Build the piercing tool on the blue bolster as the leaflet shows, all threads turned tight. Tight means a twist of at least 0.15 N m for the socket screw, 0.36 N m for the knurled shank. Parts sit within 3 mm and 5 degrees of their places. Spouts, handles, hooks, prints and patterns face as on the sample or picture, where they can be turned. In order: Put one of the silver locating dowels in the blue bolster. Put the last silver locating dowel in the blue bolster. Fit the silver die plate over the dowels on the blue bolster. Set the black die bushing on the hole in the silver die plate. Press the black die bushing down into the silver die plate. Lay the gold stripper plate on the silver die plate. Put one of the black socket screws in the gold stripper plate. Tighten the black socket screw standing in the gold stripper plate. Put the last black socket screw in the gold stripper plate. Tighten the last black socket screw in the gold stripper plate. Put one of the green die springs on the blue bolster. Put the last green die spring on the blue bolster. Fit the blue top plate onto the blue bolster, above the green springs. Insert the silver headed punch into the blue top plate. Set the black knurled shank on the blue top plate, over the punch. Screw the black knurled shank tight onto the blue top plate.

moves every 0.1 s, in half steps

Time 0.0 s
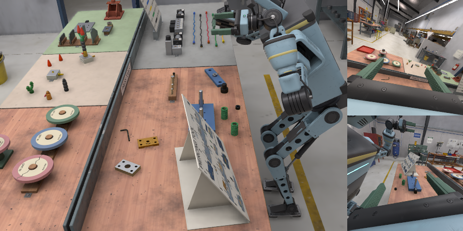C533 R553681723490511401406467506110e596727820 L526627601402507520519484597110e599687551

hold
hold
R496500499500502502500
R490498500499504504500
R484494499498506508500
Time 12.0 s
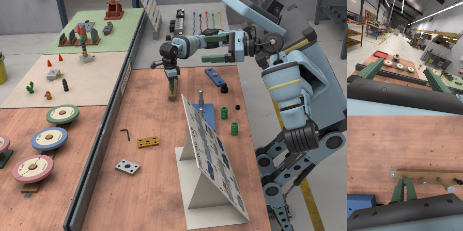C533 R480742687500600501479499598009e536697738 L513627543402507516515484598110e587687496

R501436494
R508430485500500502500
R520448462499500506500
R533470436497500512500
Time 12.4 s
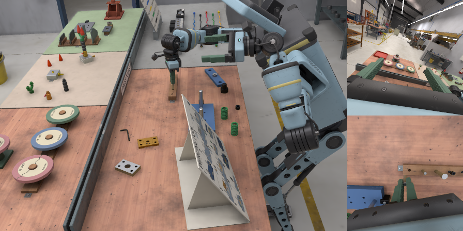C533 R483730681497600500479500598009e535691737 L513627543402507516515484598110e587687496

R539484419495500521500
R541490409491500529500
R545494404487498528500
R547492404486498523500
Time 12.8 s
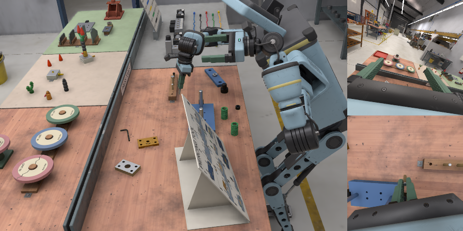C533 R492728661477597493479503598009e534693734 L513627543402507516515484598110e587687496

R548492407489500512500
R550494407492500498500
R554494408500498485500
R558494409508498475500e478480406
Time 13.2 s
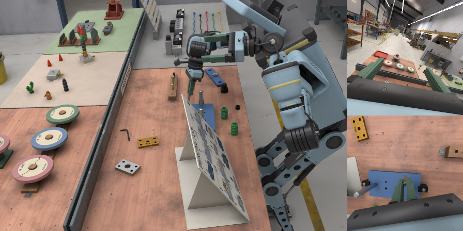C533 R504726641481598490478506597009e530693721 L513627543402508516515484598110e587687496

R557494411513500472500e482452399
R557496413515500473500e490438401
R550502424511500480500e497458413
R540516440507500487500
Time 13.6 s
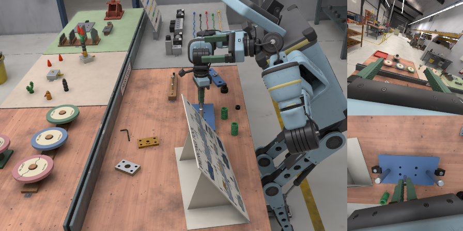C533 R515726623498600499479500598009e527683700 L513627543402508516515484598110e587687496

R524538463504500493500
R511554480
R504548493
R500530498
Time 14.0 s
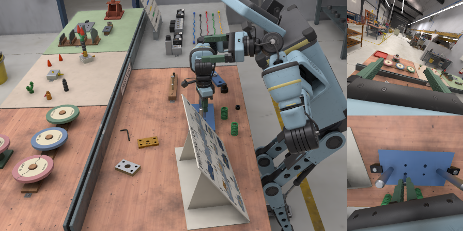C533 R518736619501600500479500598009e528688694 L513627543402508516515484598110e587687496

R500514502
hold
hold
hold
R498506500
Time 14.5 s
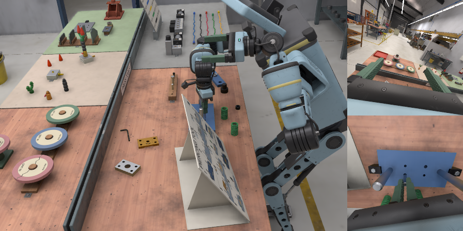C533 R518737619501600500479500598009e528689694 L513627543402507516515484598110e587687496

R498514500
R500518500
R500518500502500500500
R500520500
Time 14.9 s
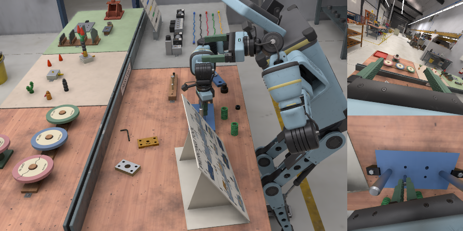C533 R517740619500600501479499598009e528690694 L513627543402507516515484598110e587687496

R500528502
R500532502
R499538504502500499500
R499542504
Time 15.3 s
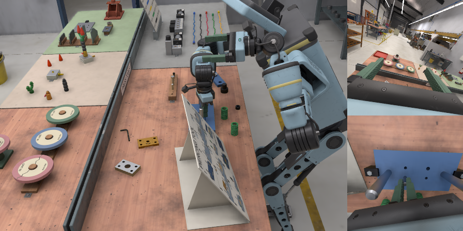C533 R518743619500600501479499598009e528692694 L513627543402507516515484598110e587687496

R499542504
hold
R499530504
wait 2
R499520504
R500510502
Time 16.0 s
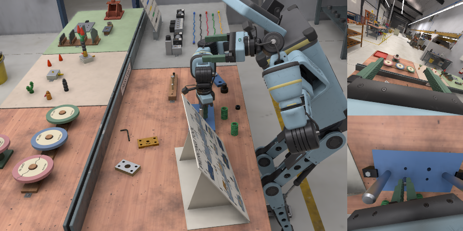C533 R518744619500600501479499598009e528692694 L513627543402507516515484598110e587687496

R500502502500500498500
R500498500
R500496500
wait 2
R500500500500500500500
hold
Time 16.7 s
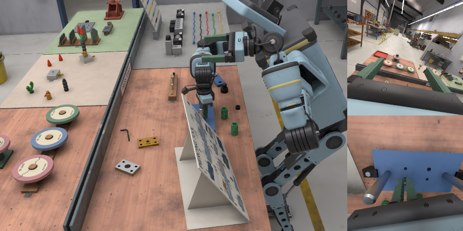C533 R517744619501600501479499598009e528692694 L513627543402507516515484598110e587687496

hold
hold
R500498500500500500513
R500496500
hold
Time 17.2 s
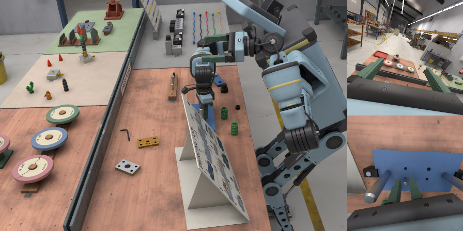C533 R517743619501600501479499598022e528692694 L513627543402507516515484598110e587687496

R500498500
hold
hold
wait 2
R500478500
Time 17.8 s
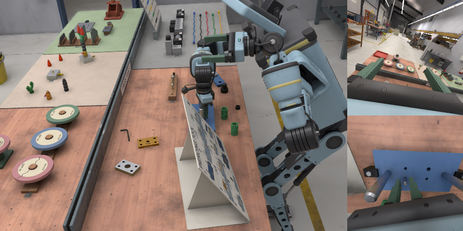C533 R517743619501600501479499598022e528692694 L513627543402507516515484598110e587687496

R499454504500498500510
R491438518500492502500
R480436538497488503500
R467446564493486511500
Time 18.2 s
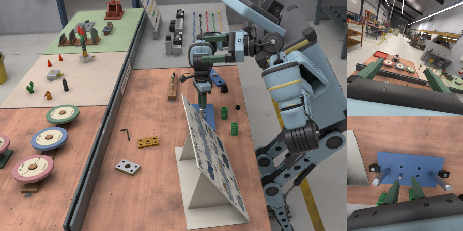C533 R514730625498600499473500596032e527686698 L513627543402507516515484597110e587687496

R456460584489484518500
R450470593488484524500
R448472594489484528500
R447476596493484527500
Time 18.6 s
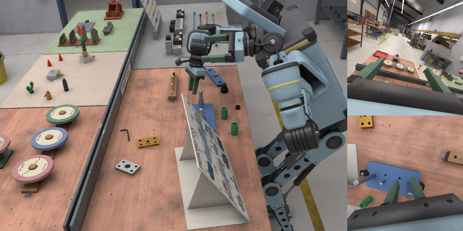C533 R504723645480597490461502592032e529683721 L513627543402507516515484597110e587687496

R449480598498486524500
R452488599505486514500
R454494600512486503500
R456498602515486489500
